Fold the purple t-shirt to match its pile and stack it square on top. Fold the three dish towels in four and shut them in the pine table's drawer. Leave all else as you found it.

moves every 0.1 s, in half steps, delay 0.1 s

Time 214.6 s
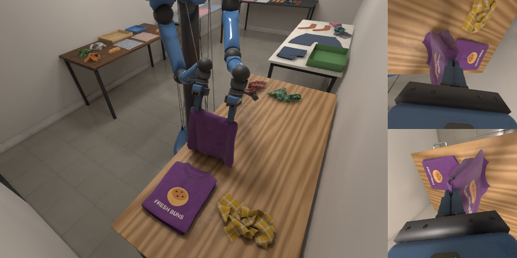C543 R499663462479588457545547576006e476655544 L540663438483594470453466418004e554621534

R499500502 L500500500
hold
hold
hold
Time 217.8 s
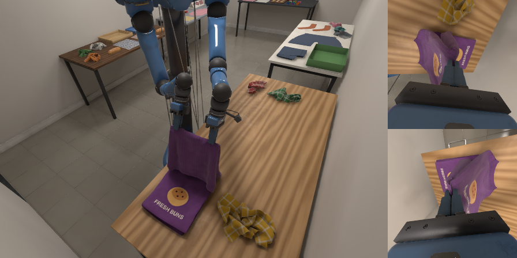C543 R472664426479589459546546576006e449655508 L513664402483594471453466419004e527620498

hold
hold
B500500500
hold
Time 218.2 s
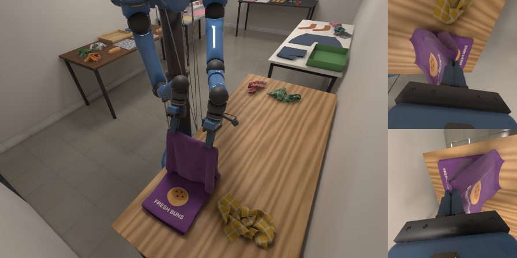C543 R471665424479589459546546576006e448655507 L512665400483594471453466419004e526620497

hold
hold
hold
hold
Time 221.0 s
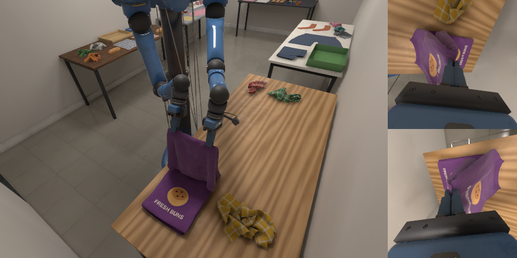C543 R471664424479589458545546576006e448655506 L512664400482594471453466419004e526620497

hold
hold
hold
hold
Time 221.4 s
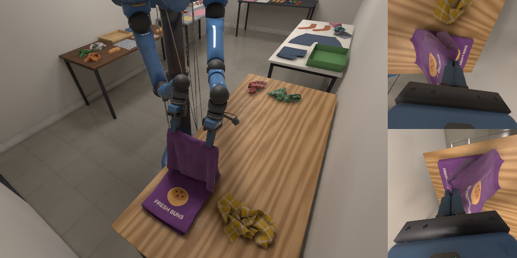C543 R471664424479589458545546576006e448655506 L512664400482594471453466419004e526620497

hold
hold
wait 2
R498502499501500496500 L498500499
R497504497504500493500 L497502497498500499500
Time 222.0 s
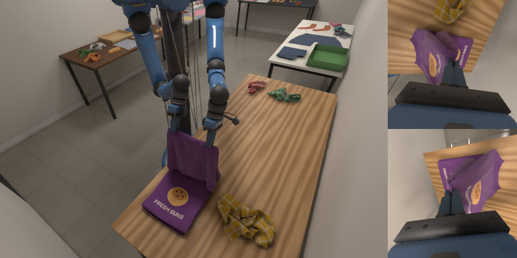C543 R471664424479589458545546576006e448655506 L512664400482594471453466419004e526620497

R495506496508498490500 L496504494496500499500
R496506494509498486500 L496506494497500497500
R496506494509498486500 L496508494497500497500
R496508494509498486500 L496506494496500499500
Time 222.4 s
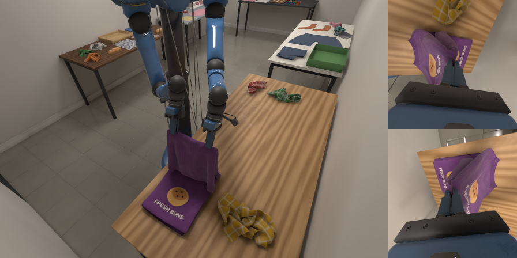C543 R470666423488592464548537579006e446654504 L511666399484594469452465419004e525620497

R496508494507498485500 L496506494496500499500
R496506494507498485500 L496506494
R497506495509498486500 L496506494496500499500
R496506494509500486500 L496506494496500499500
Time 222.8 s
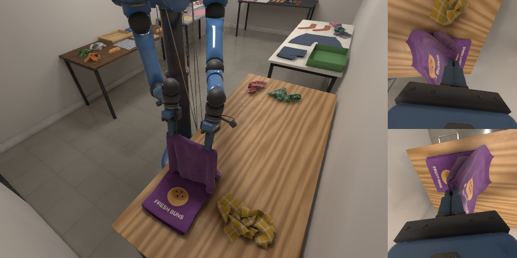C543 R469668422499595470550527582006e443654502 L510667397485593467452463420004e524620497

R496506494509500486500 L496506494497500497500
R496506494509498484500 L494504494497500497500
R496506494509498484500 L494506494496500499500
R496506494509498486500 L496506494496500499500
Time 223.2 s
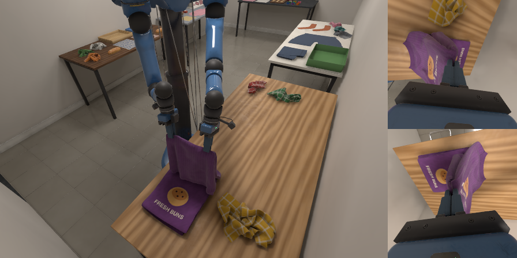C543 R468669420508597476552517584006e441653500 L509669396486593465452463421004e523620496

R496506494509498486500 L496506494496500499500
R496506494509498486500 L496506492496500499500
R496506494509498486500 L496506492496502499500
R495506496509498486500 L496506494496502499500
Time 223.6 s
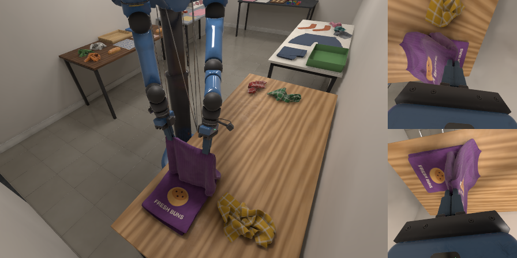C543 R467671418520597484552504585006e438652496 L508671394487592462451461422004e523619496

R496506494507498485500 L496504494497500497500
R496506494507498485500 L496506494497500497500
R496504494509498486500 L494506494496500499500
R496504494509498486500 L494506494496500499500
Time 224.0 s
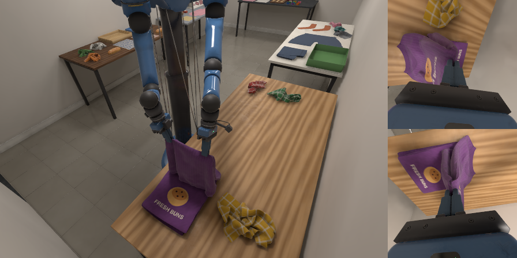C543 R466673417531595490550492586006e435651494 L507672393489591460450460423004e522619496

R496506494509500486500 L496506494496500499500
R495506496509500486500 L496506494496500499500
R495504496509498486500 L496506494496500499500
R496504494509498486500 L496506494497500497500
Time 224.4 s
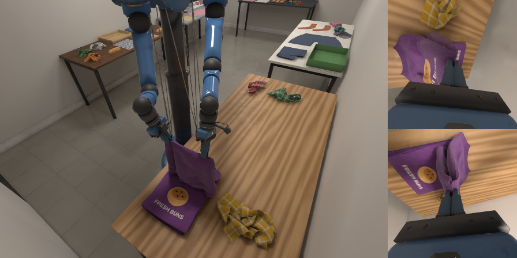C543 R465674416540592496549482586006e433650492 L506674391489590458450458424004e521618496

R495502496506498489500 L496504494497500497500
R496502499504498493500 L497502497
R498500499
R500498500501500498500
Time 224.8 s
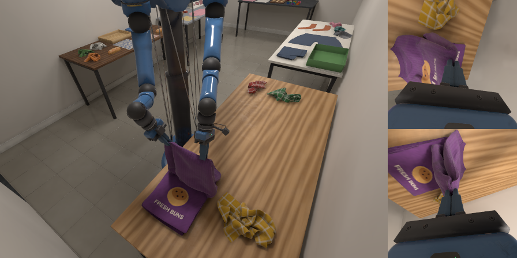C543 R464675415547588501545474585006e431648490 L505675390491589456450458424004e520617495

hold
hold
hold
hold
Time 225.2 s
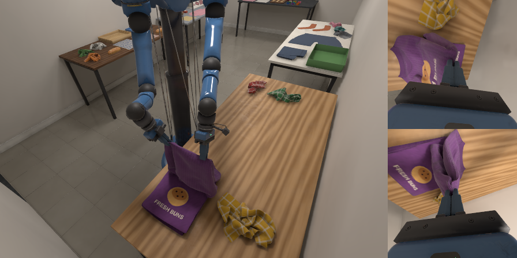C543 R464675415548588502545474585006e431648490 L505675390491589456450458425004e520617495

hold
R501498503
L501498503
R501500503 B501499500
R503500505 L503500503 B501498500
L503500505 B501498501
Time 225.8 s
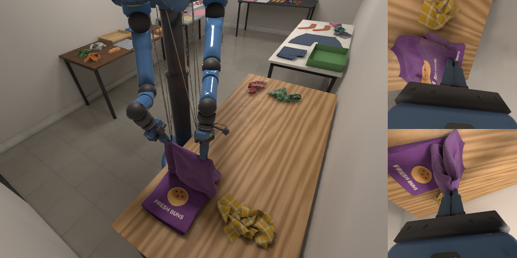C543 R465675415548588502545474585006e431648490 L505675390491589456450458425004e520618495

R501500504 L501500504 B501497501
R502498507 L501500504 B502497501
R504498508 L502498507 B502497500
R504498508500502500500 L504498508 B503496501
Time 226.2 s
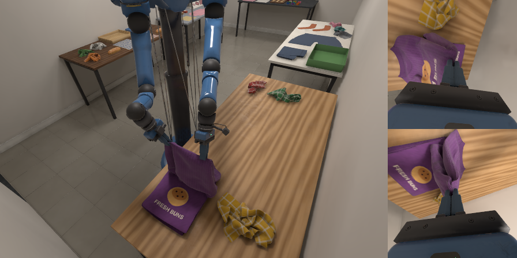C543 R465675415548588502545474585006e430649489 L505675390491589456450458424004e520620496

R503500509 L506500508 B503495501
R503500509 L506500508 B503495501
R506498508 L504500508 B503495501
R505498510 L503498509498502499500 B503495501
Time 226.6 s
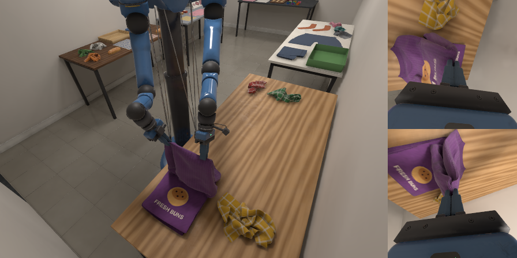C543 R464675415548588501546474585006e429650489 L505675390491589456450458424004e519623495

R506500513 L505500510 B503494501
R508500513 L507498511 B504494501
R506498513 L506498513 B504493502
R506498513 L506500513 B504493502
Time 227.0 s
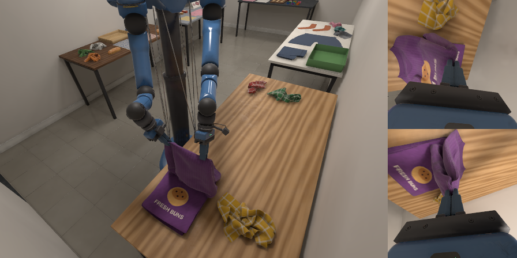C543 R464675415548588502545474585006e428651489 L505675390491589455450457425004e518626496

R508498513 L506500513500502500500 B505492502
R507498515501502498500 L506500513 B505492502
R507500515 L508498513 B505492502
R509500516 L509500516 B505492502
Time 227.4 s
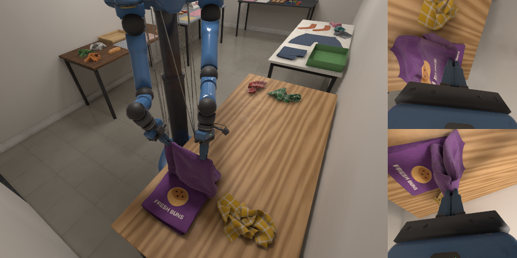C543 R465675415548588502545473585006e427652488 L505675390491589455450457425004e517629496

R509498518 L509500518 B506491502
R509500518 L509498516500502500500 B506490502
R510500519500502500500 L509500516 B506490502
R510500519 L507500515 B506490502
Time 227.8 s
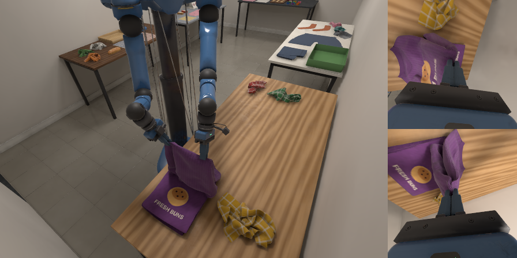C543 R465675415548588502545473585006e424654487 L505675390491589456450457425004e515634495

R508498518 L508500518 B506489502
R510498520 L510498519500502500500 B506489502
R512498521 L510498519 B507489502
R511500521500502500500 L510500520 B507489503
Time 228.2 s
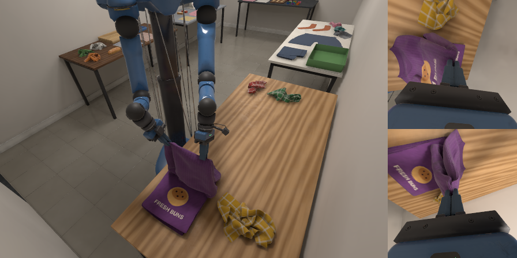C543 R464675415548588502545474585006e421656486 L505675390491589456450457425004e513638495

R511500521 L512500519 B507488503
R513498522 L512500519500502500500 B507488503
R513498524 L511498521 B507488502
R512500524 L511498521 B507488502
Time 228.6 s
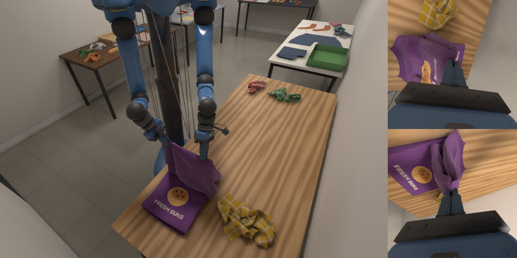C543 R464675415548588501545474585006e418657484 L505675390491589456450457425004e511641494

R512498524500502500500 L511500521500502500500 B508487503
R512498524 L511500523 B508487503
R513500522 L511500521 B508487503
R513500522 L513500522500502500500 B508487503
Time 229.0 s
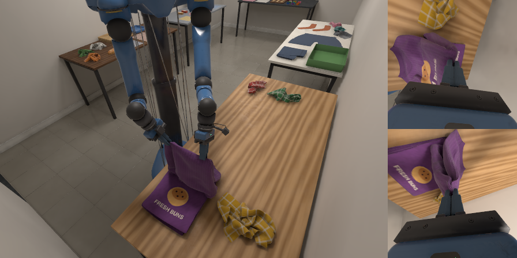C543 R464675415548588501546474585006e416659483 L505675390491589456450457425004e509644493

R514498525501502498500 L513500522 B508486503
R513500527 L513498522 B508486503
R511498526 L512498524 B509486503
R513498527 L512498524500502500500 B509486503
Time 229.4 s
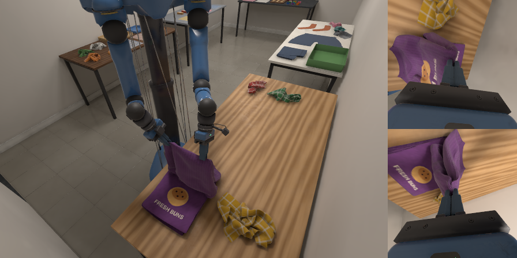C543 R464675415548588501545474585006e412660481 L505675390491589456450457425004e506647492

R516500526500502500500 L515500523 B508486503
R516500526 L514500525500502500500 B508486503
R515498527 L511500526 B509486503
R513498527 L514500525500502500500 B509485503
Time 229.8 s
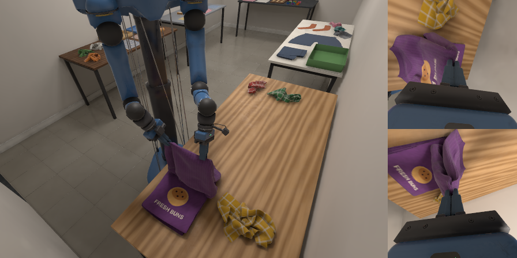C543 R464675415548588501546474585006e408661479 L505675390491589456450457425004e504649491

R513500527500502500500 L514498523 B509485504
R514500525 L512500524 B509485504
R515498526 L512500524500502500500 B509486503
R514498528 L514500523 B509486503
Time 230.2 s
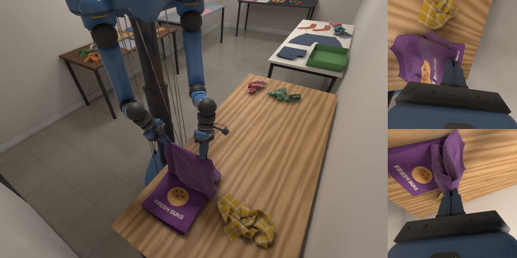C543 R464675415548588501546474585006e404662476 L504675390491589456450457425004e500652490

R516500528501502498500 L515498526500502500500 B509485503
R516498529 L515498526 B509485503
R514498528 L513500525 B508485503
R513500525500502500500 L511500524500502500500 B508485503
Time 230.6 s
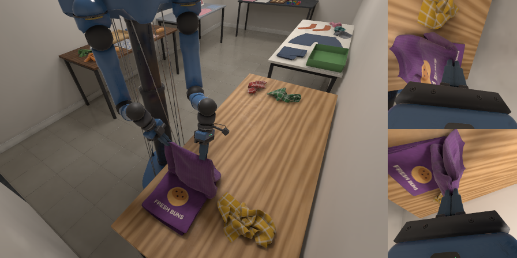C543 R464675415548587501546474585006e399662474 L505675390490589456450457425004e497654488

R513500525 L513500525 B509485503
R514498528 L514498523 B509486503
R515498526 L514498523500502500500 B509486504
R515500526500502500500 L516500524 B509485504
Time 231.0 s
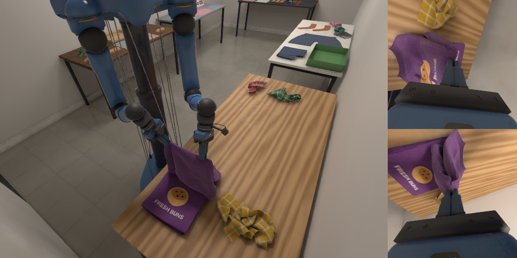C543 R464675415548588501546474585006e394663470 L504675390490589456450457425004e494656487

R515500526 L514500524 B509485503
R515498526 L512500523501502498500 B509486503
R513498525 L511500525 B508486503
R513500525 L513498525 B508486503
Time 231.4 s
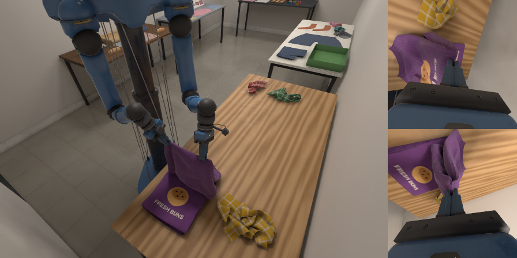C543 R464675415548588501545474585006e388663465 L504675390491589456450458425004e489658485

R514500526502502501500 L513498524498502499500 B508486503
R514498526 L513500524 B509486503
R513498524501502498500 L514500522 B508486503
R513500524 L512500521500502500500 B508487503
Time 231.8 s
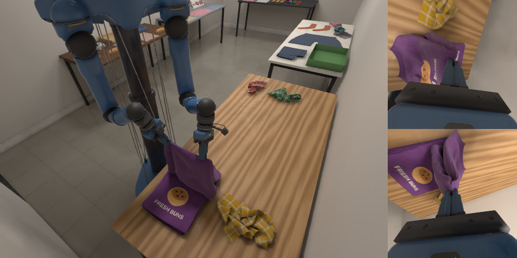C543 R464675415548588502546474585006e385663461 L504675390491589456450457425004e486659484

R513498524 L511500523 B508487503
R513498524 L511498523 B508487503
R513500524500502500500 L512498521 B508487503
R511500523 L512500521500502500500 B507488502
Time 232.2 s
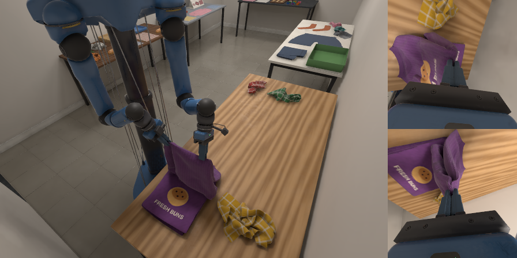C543 R464675415548588502545473585006e381663456 L504675390491589456450457425004e483660482

R511498523 L510500520 B507488502
R511498523 L510500520 B507488503
R512500521 L510500520500502500500 B507488503
R512500521500502500500 L511498519 B507488502
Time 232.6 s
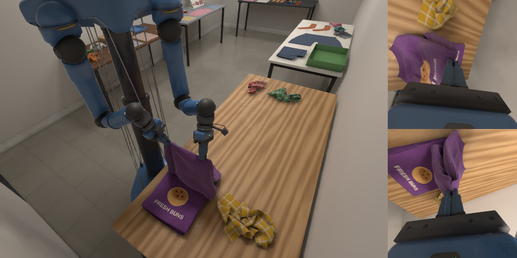C543 R463675415548588502546473585006e377663452 L504675390491589456450457425004e480660480

R510498520 L511498519 B507489502
R511498519 L509500518 B507489503
R511498519 L510500516500502500500 B506490503
R511498519 L512500517 B506490502
